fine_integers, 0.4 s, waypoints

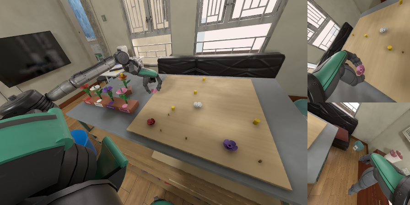R 482 -323 1134, 0 0 -100, 100 0 0, 96, tips 15 -12 123, 21 106 124, 4 106 125, -13 107 122, -28 104 102. L 472 427 921, 3 0 -100, -93 37 -3, 32, tips 15 -22 124, 24 -69 125, 6 -69 125, -10 -41 61, -21 -40 56. Base. Head 45 30. Camera 166 64 1214, 48 61 -62, 69 -71 -16
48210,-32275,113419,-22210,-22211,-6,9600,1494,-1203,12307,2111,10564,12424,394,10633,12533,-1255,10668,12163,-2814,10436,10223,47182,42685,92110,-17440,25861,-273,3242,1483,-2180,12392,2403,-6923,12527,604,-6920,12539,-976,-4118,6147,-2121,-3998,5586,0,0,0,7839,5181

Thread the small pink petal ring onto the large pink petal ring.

48213,-32280,113402,-22203,-22215,1,9600,1492,-1200,12307,2112,10562,12425,393,10631,12533,-1256,10666,12164,-2815,10434,10224,41004,46410,97549,-19946,23732,-63,1745,1504,-2610,12334,2366,-6725,12484,604,-6815,12453,-982,-4128,6116,-2092,-4003,5597,-3,-4,-2,7833,5181
